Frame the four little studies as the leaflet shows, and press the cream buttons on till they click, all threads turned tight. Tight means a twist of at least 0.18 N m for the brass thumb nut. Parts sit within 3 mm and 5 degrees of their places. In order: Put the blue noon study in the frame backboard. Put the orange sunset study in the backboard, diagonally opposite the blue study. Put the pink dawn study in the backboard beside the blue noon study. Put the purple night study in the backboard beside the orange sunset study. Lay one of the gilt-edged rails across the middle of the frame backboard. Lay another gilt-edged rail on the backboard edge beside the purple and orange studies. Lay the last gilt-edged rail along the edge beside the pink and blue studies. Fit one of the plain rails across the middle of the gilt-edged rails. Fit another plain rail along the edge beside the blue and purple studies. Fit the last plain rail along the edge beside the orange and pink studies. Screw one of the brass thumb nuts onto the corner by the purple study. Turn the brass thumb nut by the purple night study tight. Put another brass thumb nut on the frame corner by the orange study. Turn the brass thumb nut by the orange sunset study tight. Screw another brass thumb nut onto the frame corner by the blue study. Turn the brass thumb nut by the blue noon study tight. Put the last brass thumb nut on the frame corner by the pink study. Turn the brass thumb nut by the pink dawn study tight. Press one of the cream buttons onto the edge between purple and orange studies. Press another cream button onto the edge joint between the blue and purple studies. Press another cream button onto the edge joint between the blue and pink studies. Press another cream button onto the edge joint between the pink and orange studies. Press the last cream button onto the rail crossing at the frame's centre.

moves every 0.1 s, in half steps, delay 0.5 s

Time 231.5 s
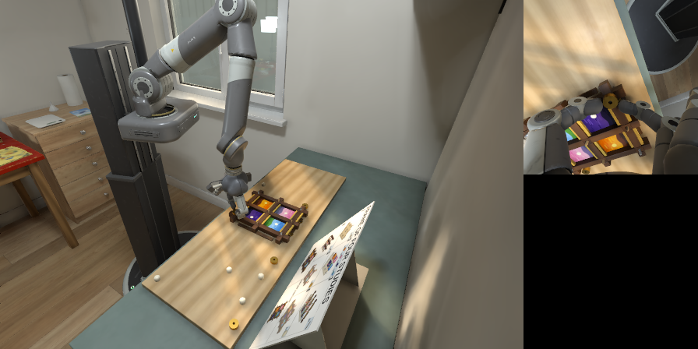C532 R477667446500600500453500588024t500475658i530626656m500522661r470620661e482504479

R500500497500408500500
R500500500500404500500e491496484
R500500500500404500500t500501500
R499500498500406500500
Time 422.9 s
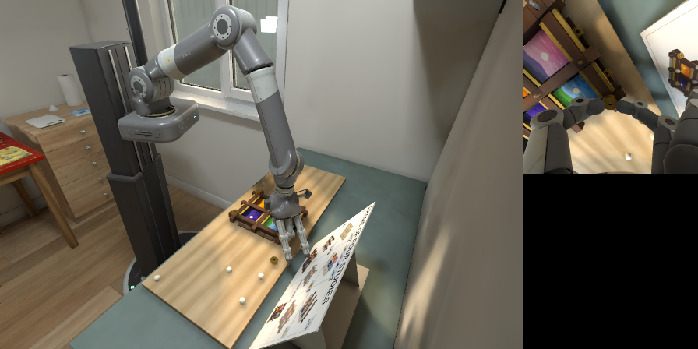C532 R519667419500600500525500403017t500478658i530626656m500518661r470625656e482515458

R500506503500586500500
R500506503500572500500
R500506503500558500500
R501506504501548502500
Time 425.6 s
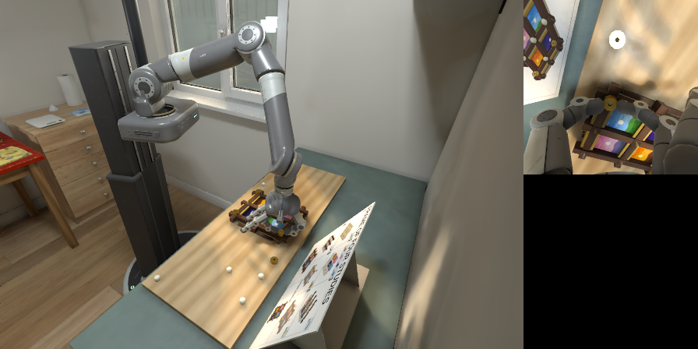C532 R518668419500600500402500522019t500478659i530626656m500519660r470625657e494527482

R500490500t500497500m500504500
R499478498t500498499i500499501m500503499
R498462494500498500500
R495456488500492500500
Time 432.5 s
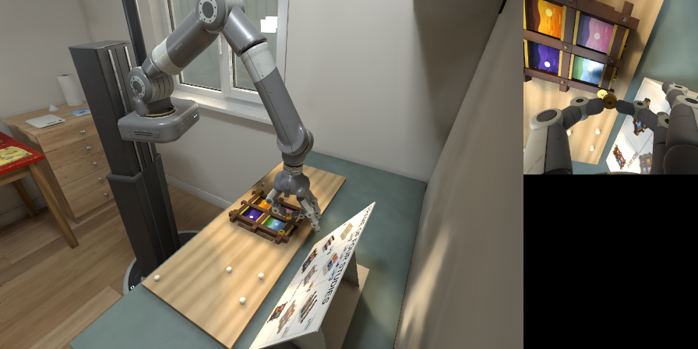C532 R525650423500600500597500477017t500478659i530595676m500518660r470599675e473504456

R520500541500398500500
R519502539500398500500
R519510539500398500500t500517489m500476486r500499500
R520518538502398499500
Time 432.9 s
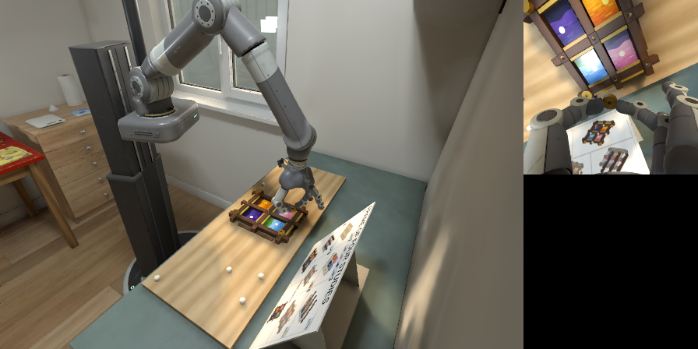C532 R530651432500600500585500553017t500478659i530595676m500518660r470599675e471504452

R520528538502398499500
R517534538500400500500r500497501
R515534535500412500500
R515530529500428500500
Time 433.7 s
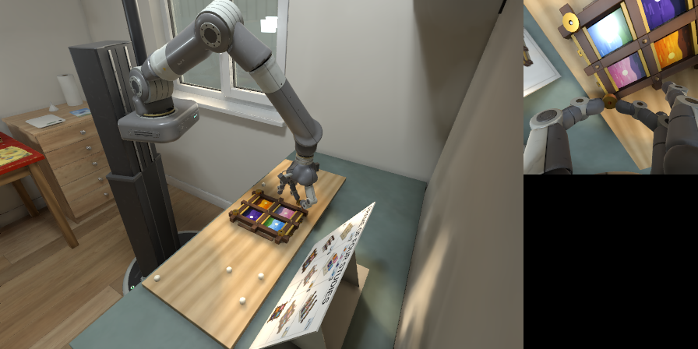C532 R538657449500600500447500585017t500478659i530595676m500518660r470597676e473512446

hold
hold
hold
Ri500515492r500514493
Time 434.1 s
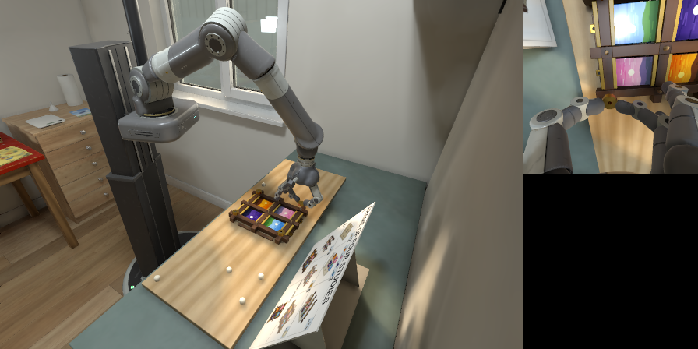C532 R540661453500600500422500563017t500478659i530595676m500518660r470595676e476517445

Rr500515492
Ri500515491r500515491
Ri500514490r500514490
Ri500514490r500514490
Ri500512491r500513490
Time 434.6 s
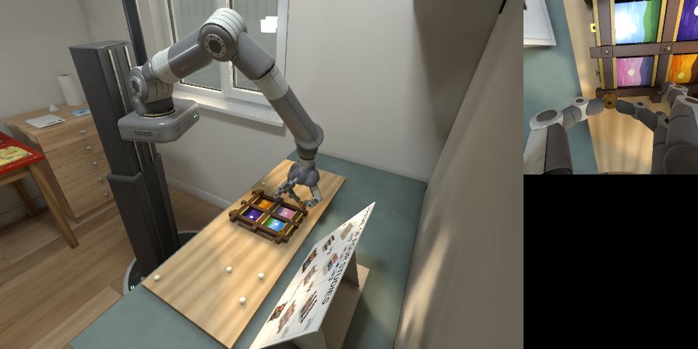C532 R540661453500600500422500563017t500478659i530595676m500518660r470595676e476517444

Ri500508493
hold
hold
R501504502
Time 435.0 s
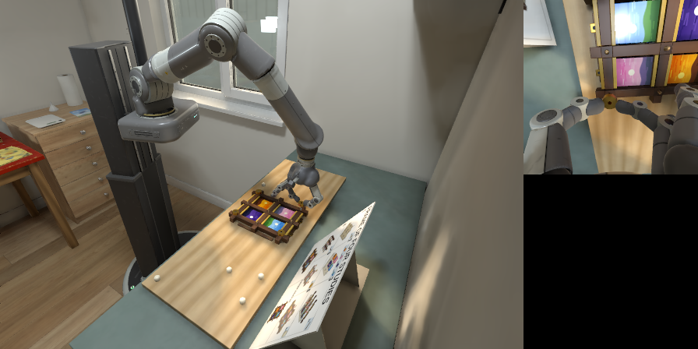C532 R540661453500600500422500563017t500478659i530613666m500518660r470613666e476517444

R501508502
R501514502
R500518500
R500516500
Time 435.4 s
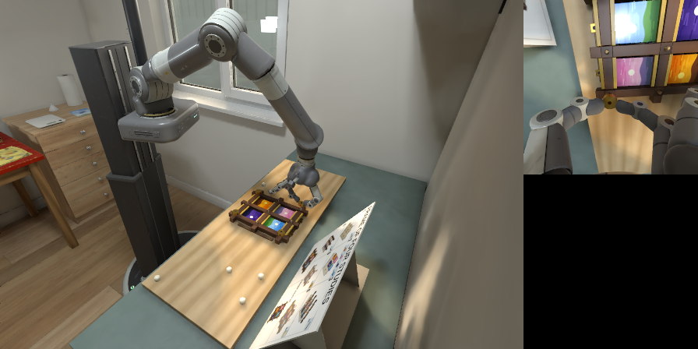C532 R540661453500600500422500563017t500478659i530623658m500518660r470625657e476517444

R500510500
hold
hold
hold
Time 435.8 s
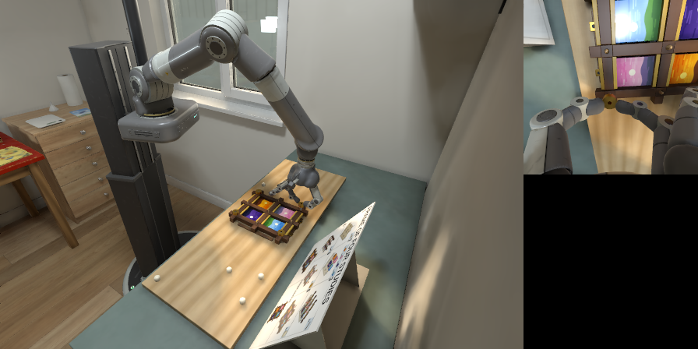C532 R540663453500600500422500563017t500478659i530622659m500518660r470624657e477519444

R500502500
R500504500
R498506501
R498504501500504500500
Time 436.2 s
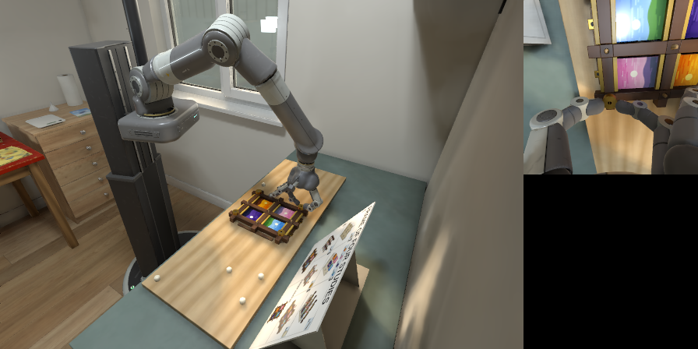C532 R540666453500600500422500563017t500478659i530622659m500518660r470624657e477521444

R498504501500528500500
R500504500500556500500
R500504500500582500500
R500504500501600502500
R500504500501608502500
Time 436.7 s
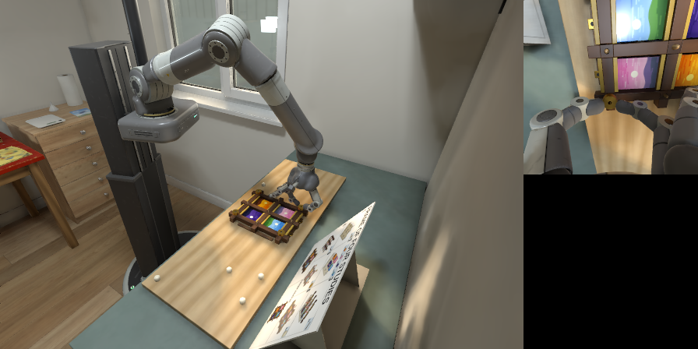C532 R540666453500600500423500563017t500478658i530622659m500518661r470624657e478521444

R500504500498610501500
R500504500498610501500
R500504500500610500500
R500504500500612500500
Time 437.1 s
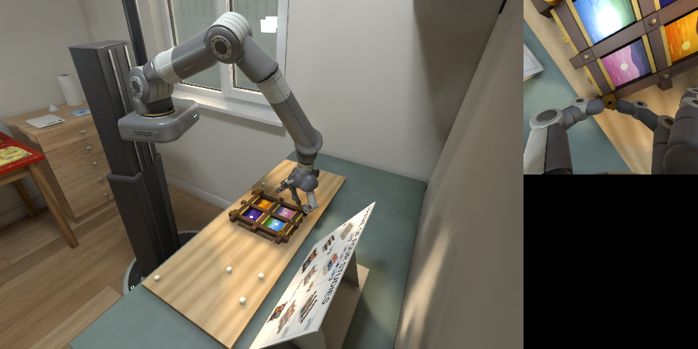C532 R540666453501600500461500592017t500478658i530622659m500518661r470624657e479519448

R500504500500612500500
R500504500500610500500
R500504500500610500500
R499504498500610500500
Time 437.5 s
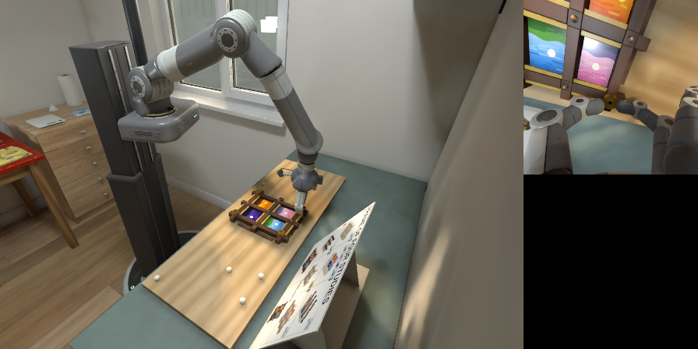C532 R541666453500600500541500591017t500478658i530622659m500518661r470624657e482518455

R499504498500610500500
R499504498500610500500
R499504498500610500500
R499504498498610501500
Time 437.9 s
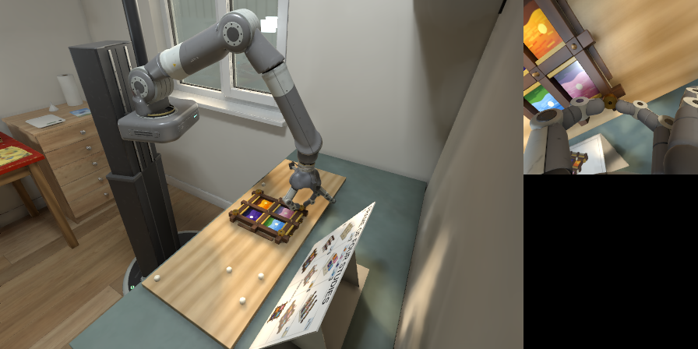C532 R541666453500600500595500530017t500478658i530622659m500518661r470624657e485516464

R497504500498610501500
R497504500500610500500
R498504501500610500500
R498504501500610500500
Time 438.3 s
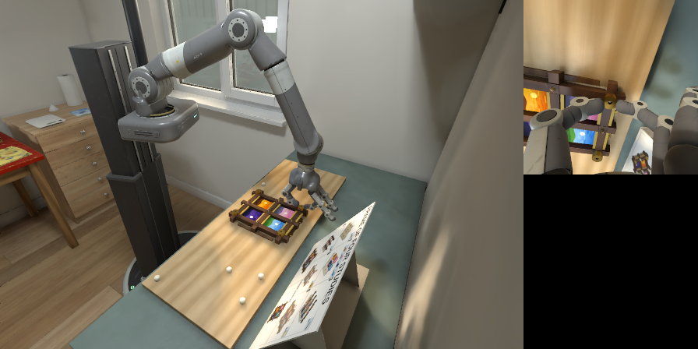C532 R541666452500600500586500449017t500478658i530622659m500518661r470624657e488516472

R498504501500610500500
R498504501500610500500
R498504501500610500500
R498504501501610502500
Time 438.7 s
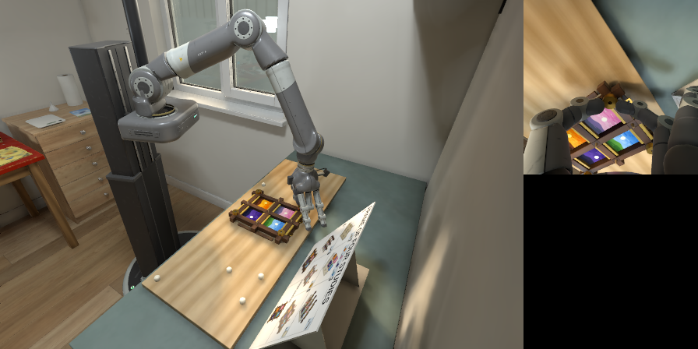C532 R540666452500600500520500402017t500478658i530622659m500518661r470624657e490518482

R498504501501610502500
R500504503498610501500
R500504503498610501500
R500504503500610500500
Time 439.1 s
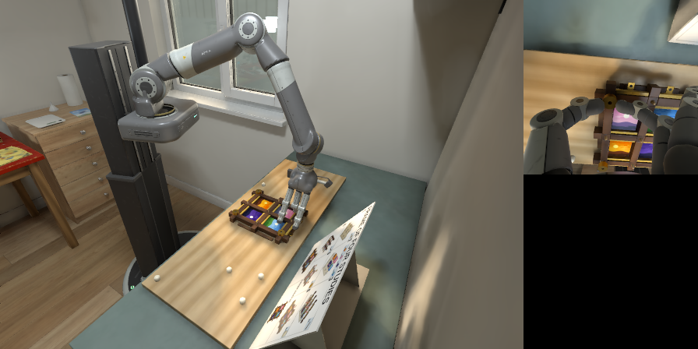C532 R540667452501600500441500420017t500478658i530622659m500518661r470624657e492521493

R500504503500610500500
R501504502500610500500
R501504502500606500500
R501504502500592500500
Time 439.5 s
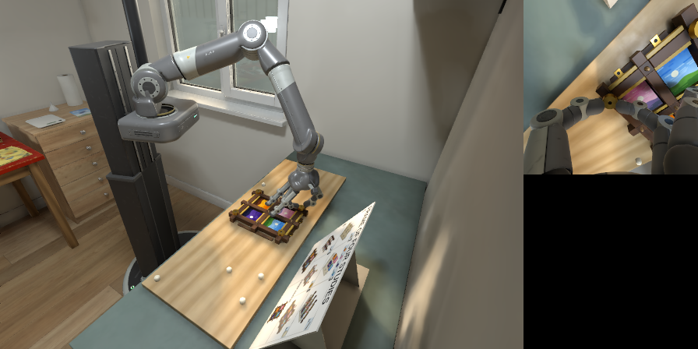C532 R540667453500600500401500490017t500478658i530622659m500518661r470624657e494527504

R501504502500572500500
R501504502500540500500
hold
hold
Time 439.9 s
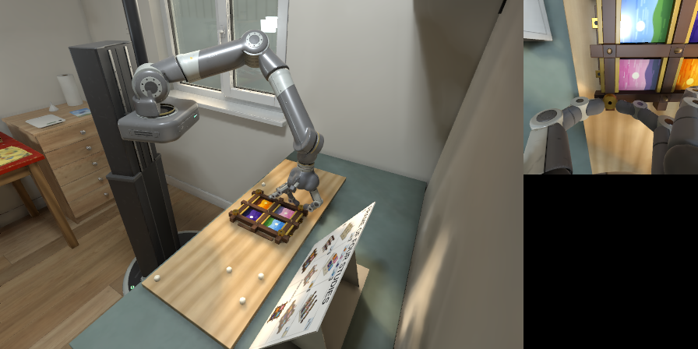C532 R540667453500600500426500567017t500478658i530622659m500518661r470624657e495534514

Rt500513492m500481490r500502498
Rt500505498i500501499m500493497r500501499
Rt500499500i500501500m500501500r500501500
Rt500498500m500502500
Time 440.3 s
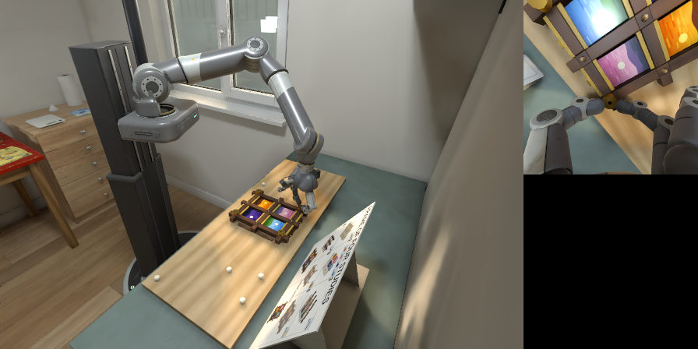C532 R540667453500600500461500592017t500478658i530622659m500518661r470624657e495540519

Rt500496500i500501499m500504500
Rt500496500i500500501
Ri500501500
Rt500499500m500502500
Rt500501500i500502499m500501500
Ri500502498
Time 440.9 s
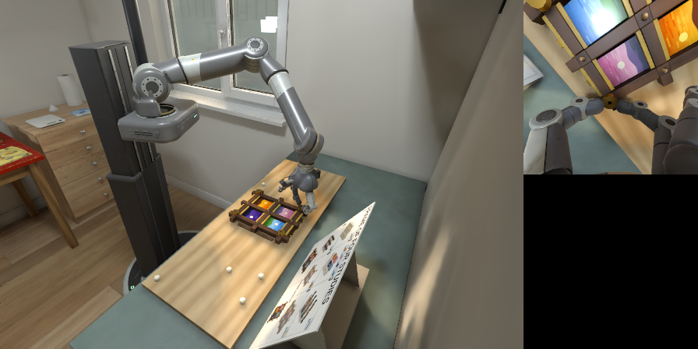C532 R540667453500600500460500592019t500477658i530622659m500519660r470624657e495540519

R499500498500496500500t500502500
R499500498500472500500
R500500500500444500500i500504496
R500500500500418500500i500505496
R500500500500400500500
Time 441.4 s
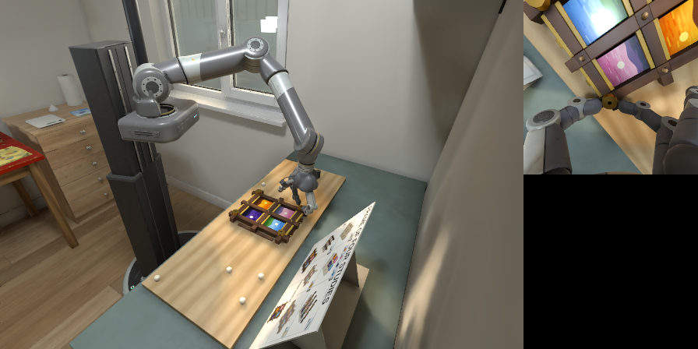C532 R540667453500600500460500592025t500474658i530623658m500522661r470625657e495540519

R500498500500394500500i500503497
R500498500500392500500
R500500500500392500500
R500500500500392500500
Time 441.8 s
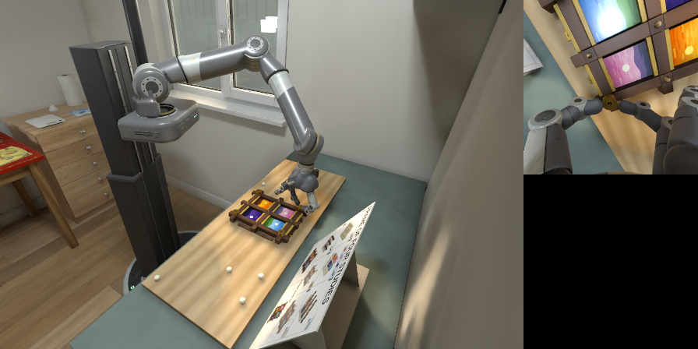C532 R540667453500600500441500581024t500475658i530621661m500522661r470625657e495538517

R500498500500392500500
R499498498500392500500
R499498498501392502500
R500500500501392502500
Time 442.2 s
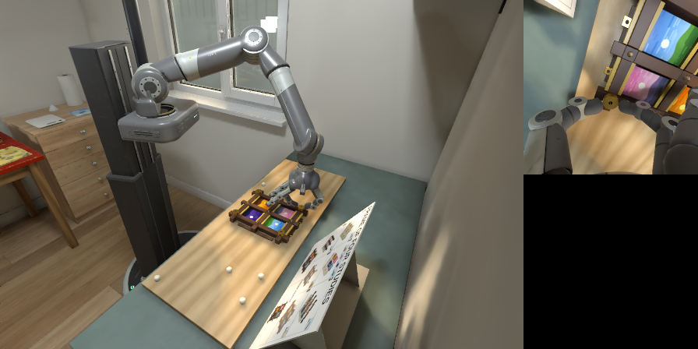C532 R540667453500600500401500515024t500476658i530625657m500522661r470625657e494530509

R500500500500392500500
R500500500500392500500
R500498500500392500500m500499499
R500500500500392500500
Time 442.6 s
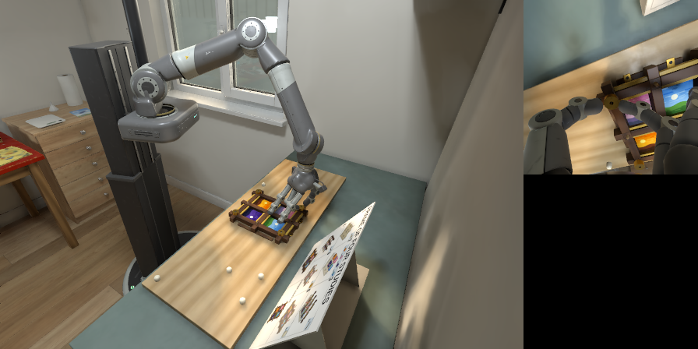C532 R540667453500600500423500437024t500476658i530625657m500523661r470625657e493524499

R500500500500392500500
R499500498501392502500
R499500498501392502500
R499500498500392500500
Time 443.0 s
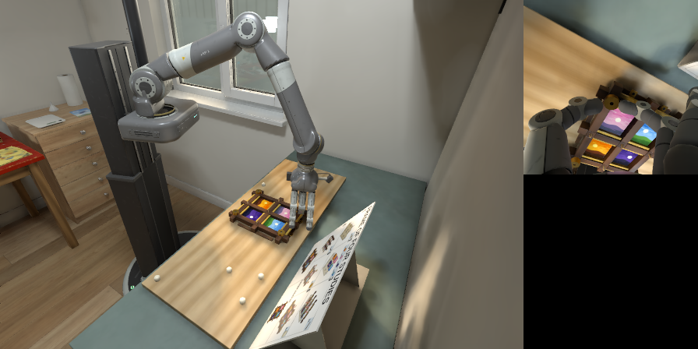C532 R540667453500600500495500400024t500476658i530625657m500523661r470625657e491519488

R500498500500392500500
R500498500501394502500
R500500500501394502500
R499500498500392500500
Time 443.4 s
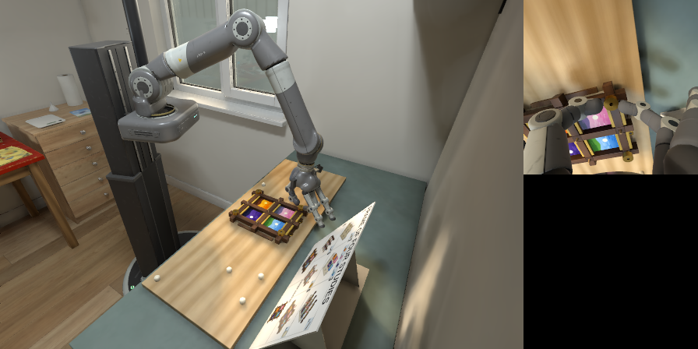C532 R540667453500600499571500430023t500476658i530625657m500522660r470625657e489517478

R500500500500392500500
R500500500500394500500
R499500498500394500500
R499500498501392502500
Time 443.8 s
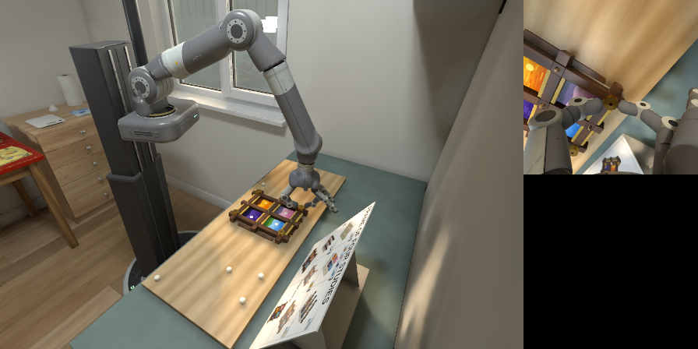C532 R540667453500600500600500506023t500476658i530625657m500522660r470625657e486516468

R500500500501392502500
R500500500500392500500
R500500500502392499500
R500500500500396500500
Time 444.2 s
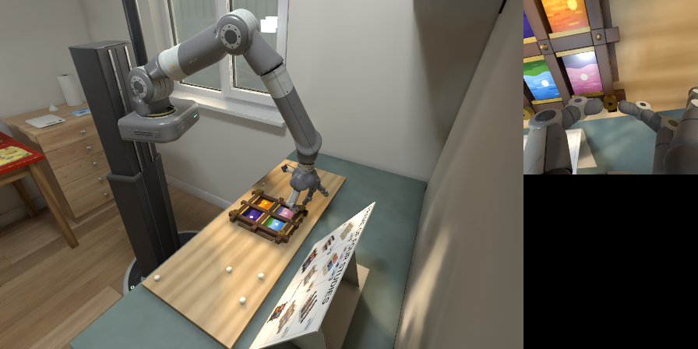C532 R540667453500600500563500578023t500476658i530625657m500522660r470625657e484517459

R500500500500412500500
R500500500500432500500
R500500500500462500500
R500500500500488500500
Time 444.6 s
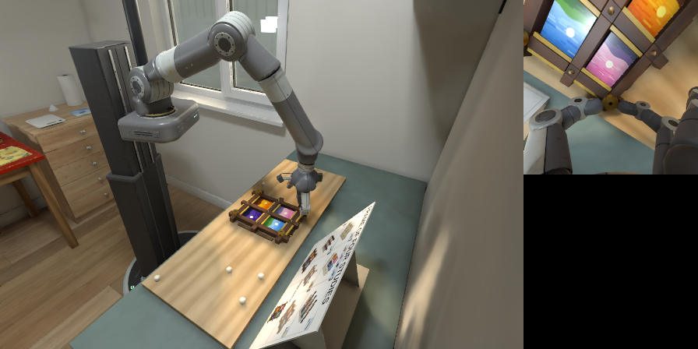C532 R540667453500600500484500599023t500476658i530625657m500522660r470625657e480519450

hold
hold
Rt500504499m500496500
Rt500505499m500495500
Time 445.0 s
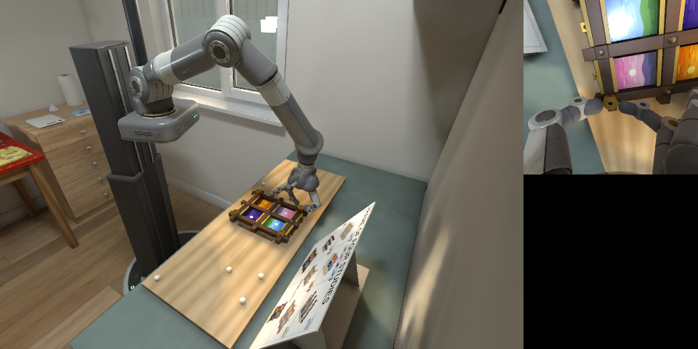C532 R540667453500600500426500567023t500476658i530625657m500522660r470625657e478521444

Rt500505500
Rm500501500
Rt500504497i500497503m500491495r500497503
Rt500509494i500493506m500482490r500493506
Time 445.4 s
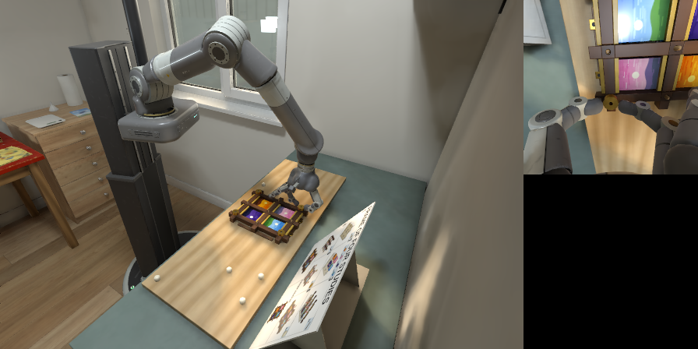C532 R540667453500600500422500563023t500476658i530625657m500522660r470625657e478522444

Rt500514491i500493506m500474485r500493506
Ri500492506m500475485r500492506
Rt500515491i500492506m500474485r500492506
Ri500492506r500492506
Ri500492505r500492505
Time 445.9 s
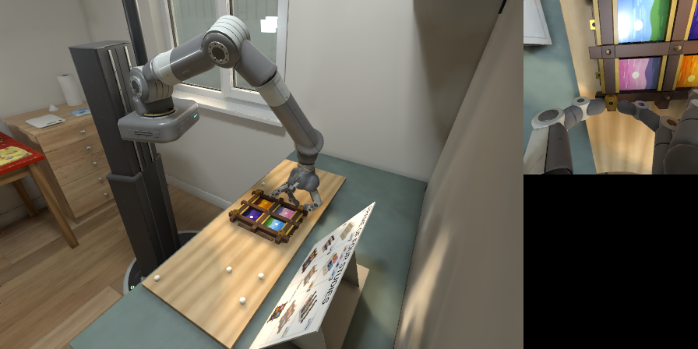C532 R540667453500600500422500563018t500479658i530625657m500520660r470624657e478521444

Ri500508493r500509493
Ri500513490r500512491
Ri500513490r500513490
Ri500508494r500508493
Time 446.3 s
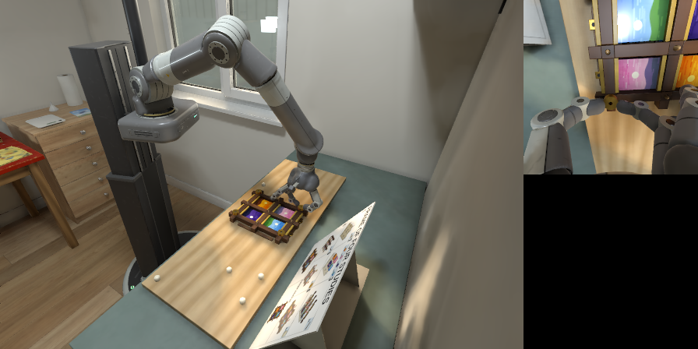C532 R540667453500600500422500563017t500479658i530615665m500519660r470615665e478521444

Ri500505496r500505495
hold
hold
hold
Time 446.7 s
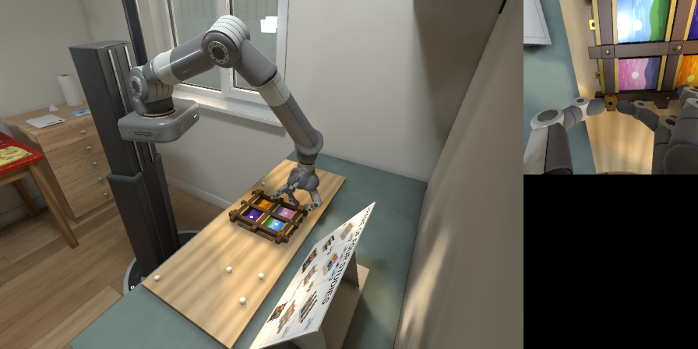C532 R540667453500600500422500563017t500479658i530617663m500519660r470618663e478521444

hold
hold
R500502500500528500500
R500502500500560500500
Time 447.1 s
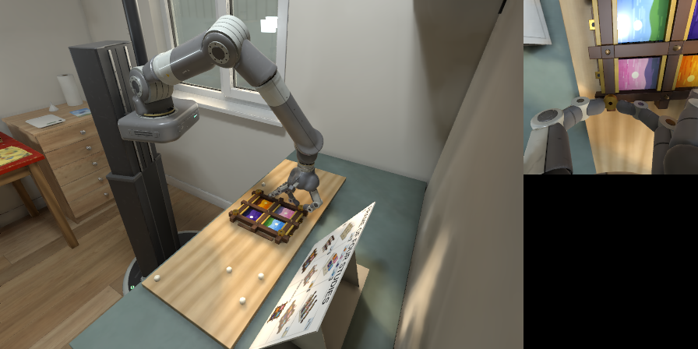C532 R540667453500600500422500563017t500479658i530626655m500519660r470625656e478521444

R500502500500584500500
R500502500500602500500
R500502500500608500500
R500502500502608499500
R500502500502608499500e516490539
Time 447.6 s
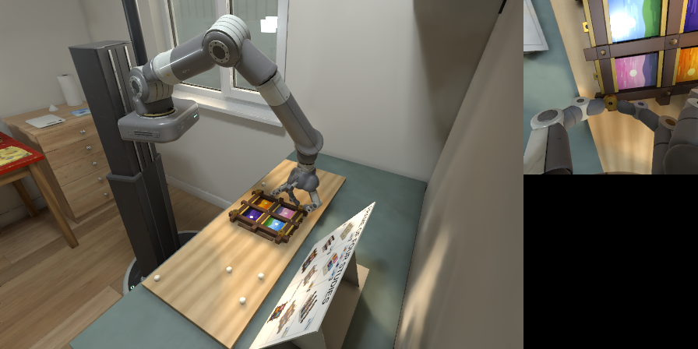C532 R540667453500600500432500573017t500479658i530626656m500519660r470626655e478521445

R500502500500610500500
R500502500500610500500
R499502498500608500500
R499502498500608500500
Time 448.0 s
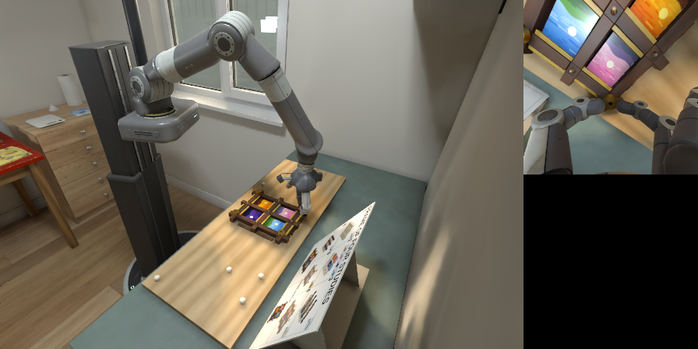C532 R540667453500600500502500600017t500479658i530626656m500519660r470626655e481519451

R499502498500608500500
R499502498500608500500
R499502498500608500500
R498502501500608500500
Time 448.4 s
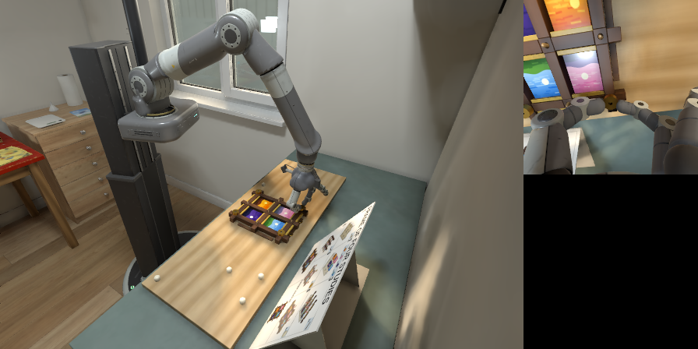C532 R540667453501600500576500565017t500479658i530626656m500519660r470626655e484516460

R498502501500608500500
R498502501500608500500
R498502501498608501500
R498502501498608501500
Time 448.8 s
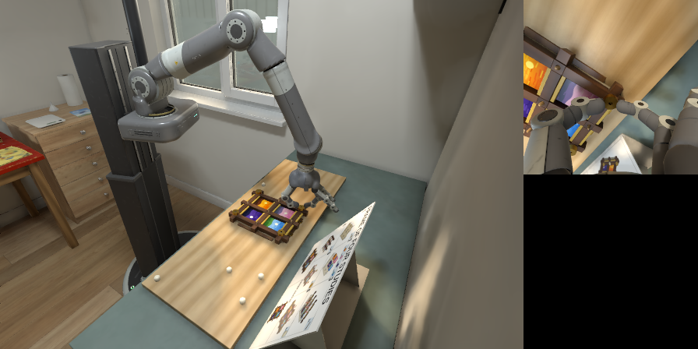C532 R540667453500600500599500487017t500479658i530626656m500519660r470626655e487516469

R500500500500608500500
R500500500500606500500
R501502502500608500500
R501502502500608500500
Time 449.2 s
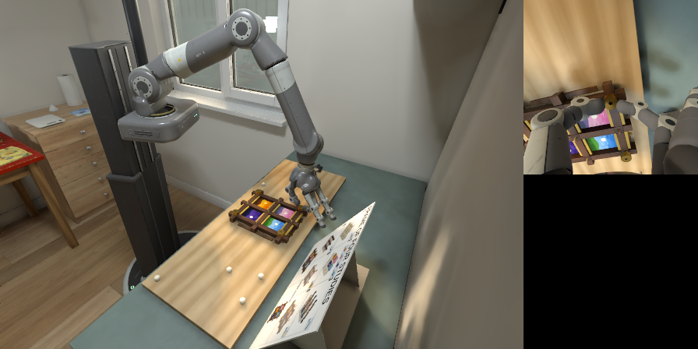C532 R540667453500600500557500418017t500479658i530626656m500519660r470626655e489517478

R501502502498608501500
R501502502498608501500
R501500502500608500500
R501502502500608500500
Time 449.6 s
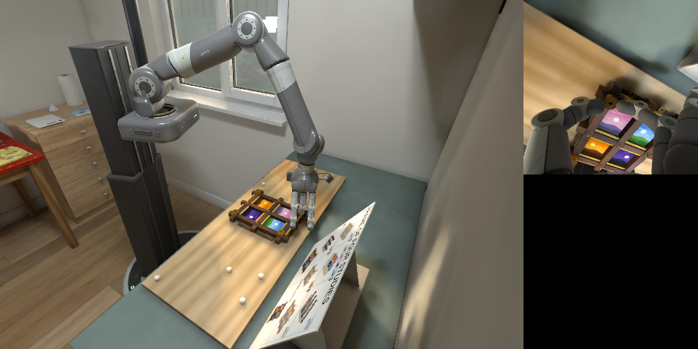C532 R540667452500600500477500403017t500479658i530626656m500519660r470626655e492520488

R500502500498608501500
R500502500498608501500
R501502502500608500500
R500500500500608500500
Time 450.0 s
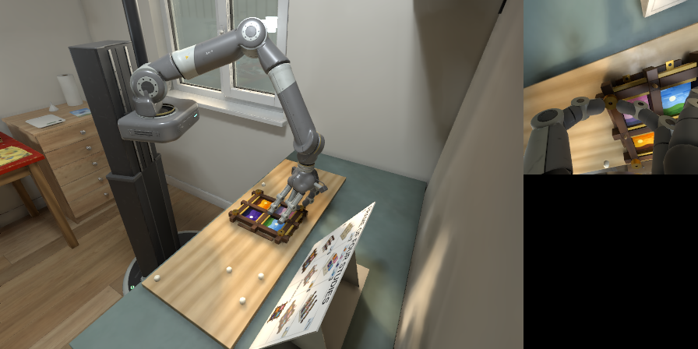C532 R540667453500600500413500452017t500479658i530626656m500519661r470626655e494524499

R500500500500604500500
R502502499500588500500
R502502499500568500500
R500500500500538500500
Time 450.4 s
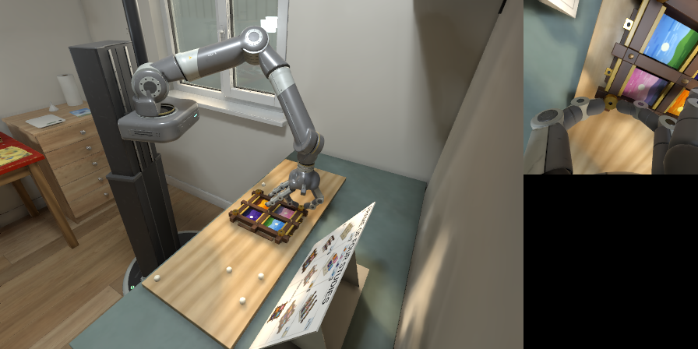C532 R540667453500600500405500533017t500479658i530626656m500519661r470626655e495531510

R500500500500512500500
hold
hold
Rt500508495m500486493
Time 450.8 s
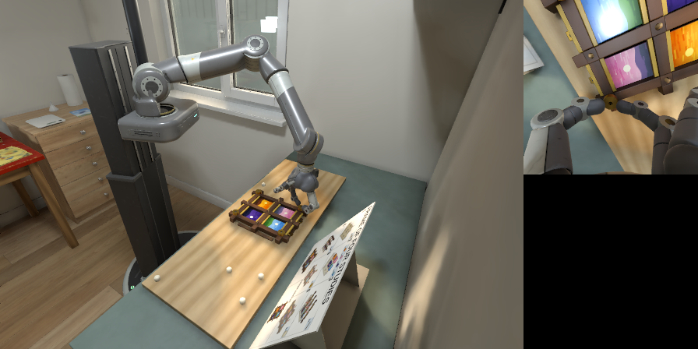C532 R540667453500600500451500587017t500479658i530626656m500519661r470626655e495538517

Rt500500501m500499500
Rt500498500m500501500
Rt500497500m500503500
Rt500496500m500504500
Ri500499500
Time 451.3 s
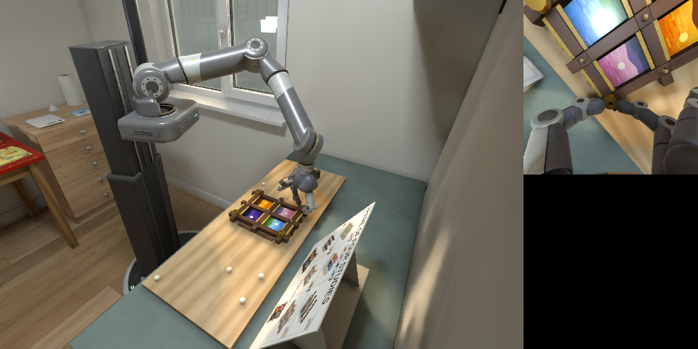C532 R540667453501600500461500592017t500479659i530626656m500519661r470626655e495540519

Rt500499499r500499501
Rm500500499
Ri500504496
Ri500505496r500499501
R500500500500486500500
R500500500500458500500
